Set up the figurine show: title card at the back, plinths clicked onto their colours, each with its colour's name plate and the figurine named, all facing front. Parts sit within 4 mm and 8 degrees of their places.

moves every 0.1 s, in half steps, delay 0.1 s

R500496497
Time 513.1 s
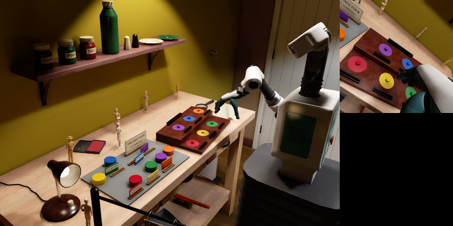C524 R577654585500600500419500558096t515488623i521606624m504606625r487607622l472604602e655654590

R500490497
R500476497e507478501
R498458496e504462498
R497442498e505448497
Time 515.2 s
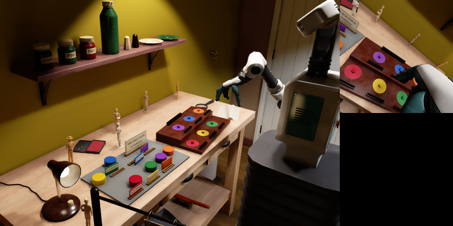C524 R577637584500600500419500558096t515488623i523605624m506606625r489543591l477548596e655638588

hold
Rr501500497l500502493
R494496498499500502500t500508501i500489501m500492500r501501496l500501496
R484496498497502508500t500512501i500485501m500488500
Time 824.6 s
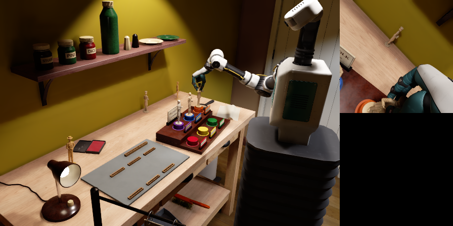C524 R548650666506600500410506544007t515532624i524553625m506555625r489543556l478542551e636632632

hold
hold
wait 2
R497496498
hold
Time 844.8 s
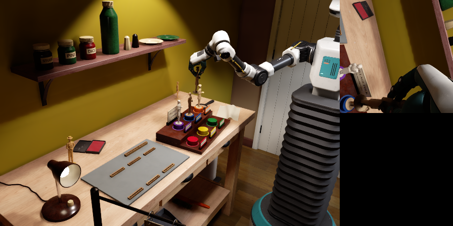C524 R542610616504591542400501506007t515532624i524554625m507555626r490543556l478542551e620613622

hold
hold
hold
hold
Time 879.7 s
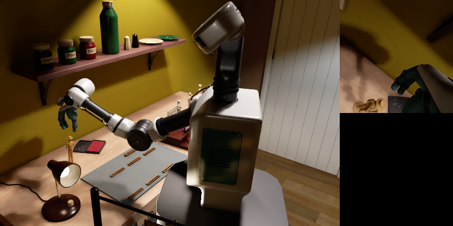C524 R394652537501600499416502554045t515517624i523577626m506577626r490540566l479539560e479635492

hold
hold
hold
hold
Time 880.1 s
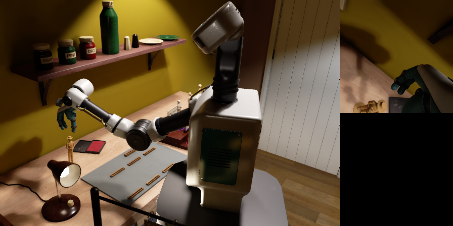C524 R393652536502600499416502554045t515517624i523577626m506577626r490540566l479539560e479635492

hold
hold
R498500496500506500500
R498506493500514500500
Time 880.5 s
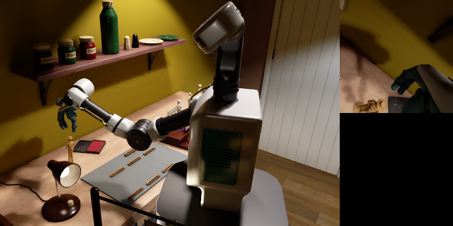C524 R394652537502600499416502554045t515517624i523577626m506577626r490540566l479539560e479635492

R496514492500524500500
R496520492502532501500
R498524493502538501500
R499524494502540501500
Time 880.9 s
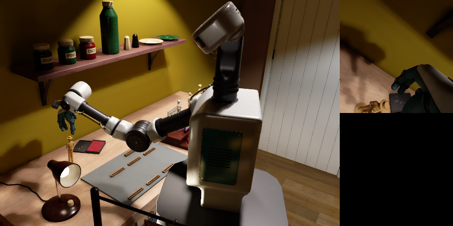C524 R392656536501600499426502567045t515517624i523577626m506577626r490540566l479539560e478635488

R499526494500540500500
R500528497501538498500
R500540497501526498500
R501550498500514500500
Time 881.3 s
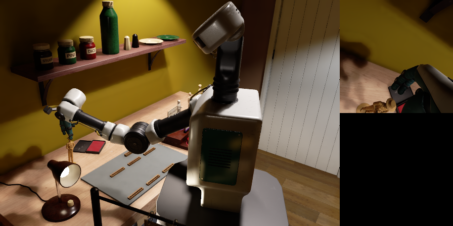C524 R392662535501600499446502584045t515517624i523577626m506577626r490540566l479539560e477634485

R504546498
R504530498
R502510497
R502502497
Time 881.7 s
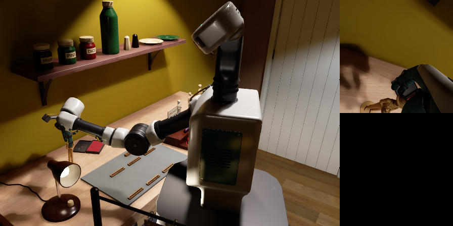C524 R392670535501600498449502586045t515517624i523577626m506577626r490540566l479539560e478636485

hold
hold
hold
Rt500505500i500494500m500495500
hold
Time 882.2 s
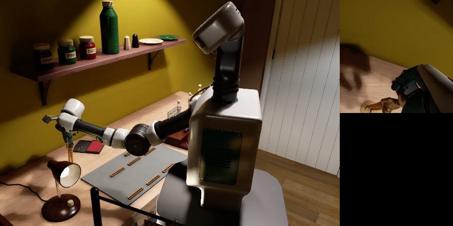C524 R392670535501600498448502586043t515518624i523575626m506576626r490540566l479539560e478636485

Rt500505500i500493500m500495500
Rt500504500i500493500m500495500
Rt500504500i500493500m500495500
Rt500504500i500493500m500495500
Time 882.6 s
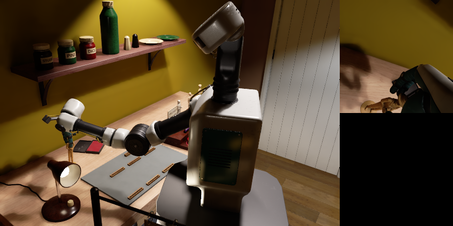C524 R392670535501600498448502586029t515524625i523566626m506569626r490540566l479539560e478636485

Rt500505500i500493500m500494500
Rt500505500i500493500m500495500
Rt500505500i500493500m500494500
Rt500505500i500493500m501494500
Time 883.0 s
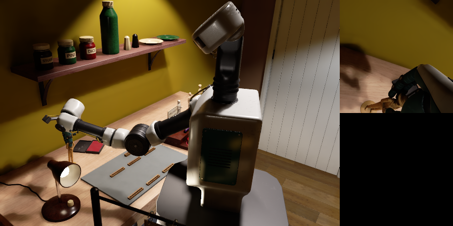C524 R392670535501600498448502586016t515529625i524558626m506562626r490540566l479539560e478636485

Rt500505500i500493499m501494500
Rt500505500m500494500
Rt500501499m500494499
Rt500505499i499497499m500498499
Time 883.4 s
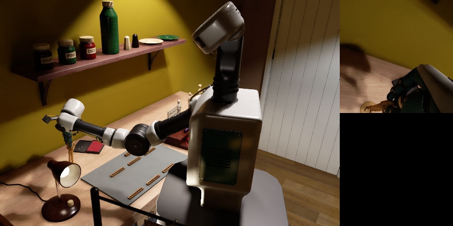C524 R392670535501600498448502586008t515532625i524553626m507556626r490540566l479539560e478636485

Rt501510496i499495498m500497497r500500498l500501498
Rt501516495i498494498m499496497r500500497l501500497
Rm499494497l501501497
Rt501513496i498493497r500500497l501501497
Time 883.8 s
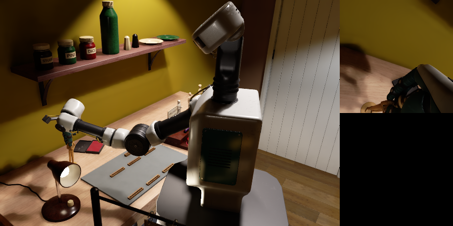C524 R392670535501600498448502586006t515534624i524552626m506557625r490540564l479539557e478636485

Rr500500497
Rr500500497l500500498
Rr500500497l500500498
hold
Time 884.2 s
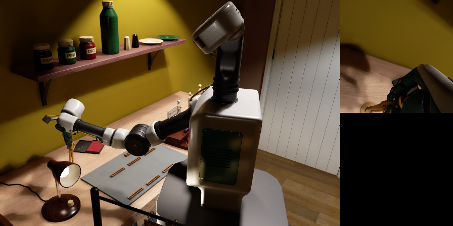C524 R392670535501600498448502586006t515533624i524552625m506557625r490540560l479540554e478636485

Rr500501497l500501498
hold
hold
Rr500501498l500501498
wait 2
Rr499502499
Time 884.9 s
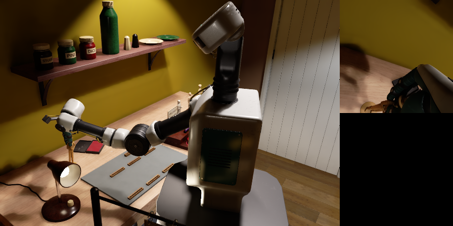C524 R392670535501600498448502586006t515533624i524552625m506557625r490542556l478542551e478636485

hold
R501488498
R501478498
R513460506502498501500
R532444518502494501500
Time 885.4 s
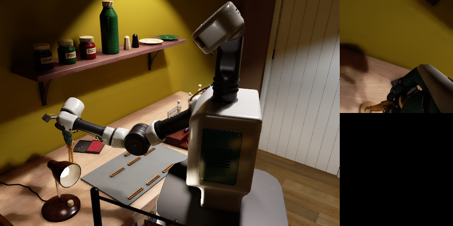C524 R392667536501600498448502585006t515533624i524552625m506557625r490543556l478542551e478636485

R554430535500490500500
R570420547500486500500
R579418555500484500500
R582418554501484498500
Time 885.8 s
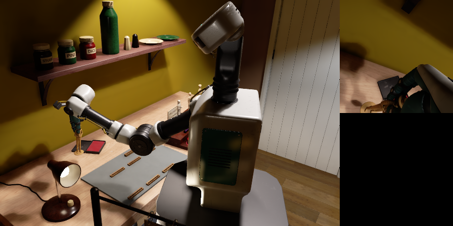C524 R404653544500600499441501581006t515533624i524552625m506557625r490543556l478542551e484640493

R582420554501484498500
R582418554500484500500
R584418556498484499500
R584418556498484499500
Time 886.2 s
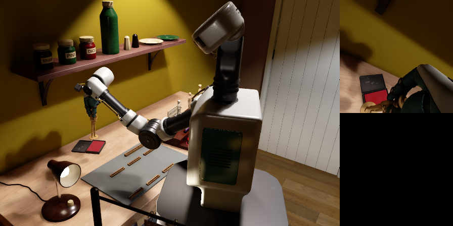C524 R420639555501600499433501574006t515533624i524552625m506557625r490543556l478542551e492639508

R584418556500484500500
R582418557500484500500
R584418556500484500500
R582418554500484500500
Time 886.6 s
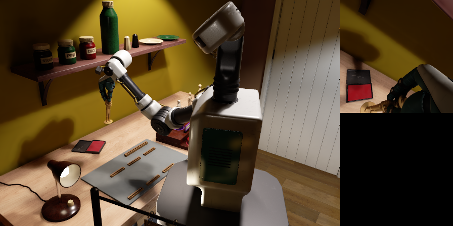C524 R436624567501600499425501566006t515533624i524552625m506557625r490543556l478542551e504632527

R577424551500484500500
R570430547500486500500
R557442537500488500500
R541456525499492502500
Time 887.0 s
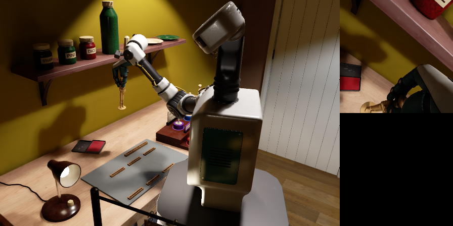C524 R450611577501600500419501559006t515533624i524552625m506557625r490543556l478542551e519620541

R524472511
R510486503
hold
hold
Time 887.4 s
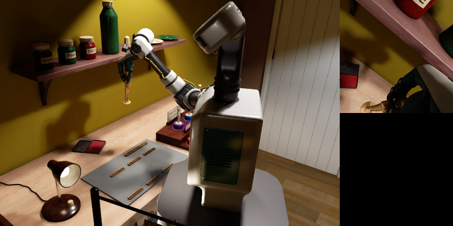C524 R453608579501600499418501558006t515533624i524552625m506557625r490543556l478542551e524617544

hold
hold
B499499499
B498495495
B495490490
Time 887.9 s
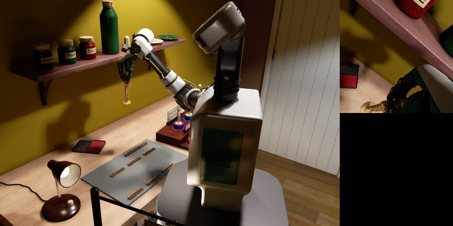C524 R453608579501600499418501558006t515533624i524552625m506557625r490543556l478542551e525617545

B492485484
B490480478
B488475473
B485471470
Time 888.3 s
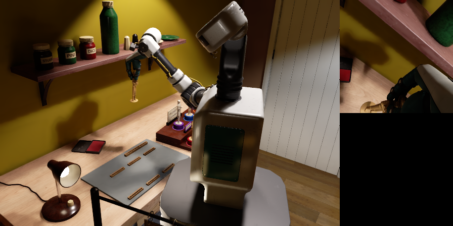C524 R466608589501600499422501562006t515533624i524552625m506557625r490543556l478542551e539616553

B483468467
B482466464
B481464461
B480464460
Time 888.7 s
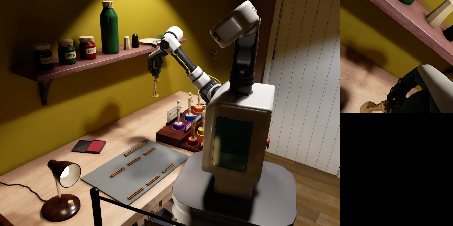C524 R494608607501600499428501570006t515533624i524552625m506557625r490543556l478542551e563617564

B480463460
B481463461
B481464461
B482466463
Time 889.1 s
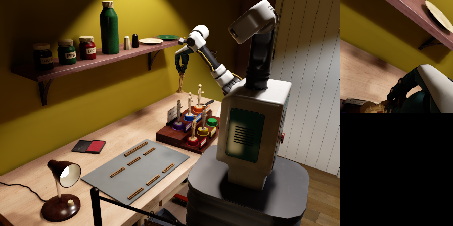C524 R527608624501600499437501578006t515533624i524552625m506557625r490543556l478542551e590617573

B483469467
B485472470
B488477474
B490481479
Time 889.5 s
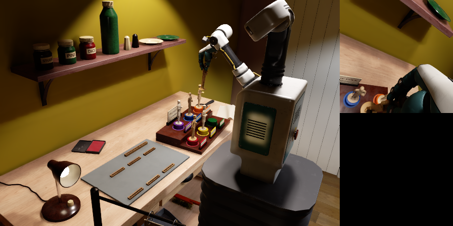C524 R557608635500600499445501583006t515533624i524552625m506557625r490543556l478542551e612617578

B493485485
B495490490
hold
hold
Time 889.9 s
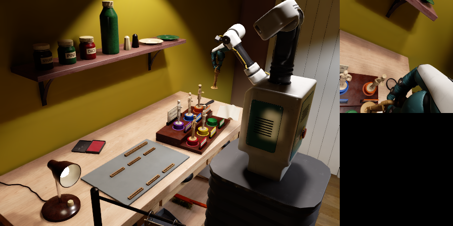C524 R569608639500600499448501585006t515533624i524552625m506557625r490543556l478542551e620617579

hold
hold
hold
hold
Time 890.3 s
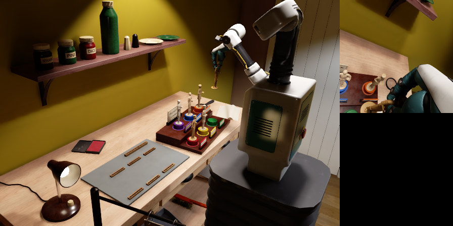C524 R568608638501600499448501585006t515533624i524552625m506557625r490543556l478542551e620617579

hold
hold
hold
hold
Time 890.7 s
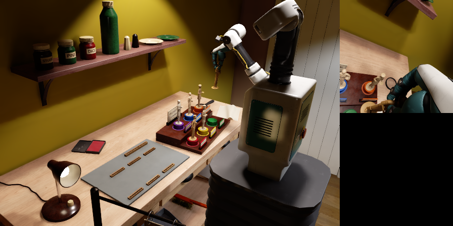C524 R569608639500600499448501585006t515533624i524552625m506557625r490543556l478542551e620617579

hold
hold
R500516497500494500500
R500538497500488500500
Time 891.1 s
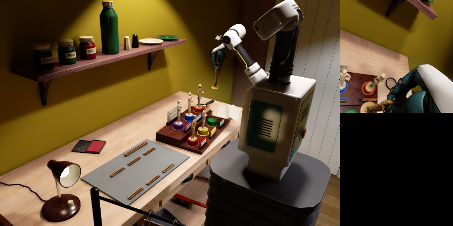C524 R568608639500600499448501585006t515533624i524552625m506557625r490543556l478542551e622617579

R500570497498482499500
R500590497498476499500
R497604498497472500500
R497610498497470500500
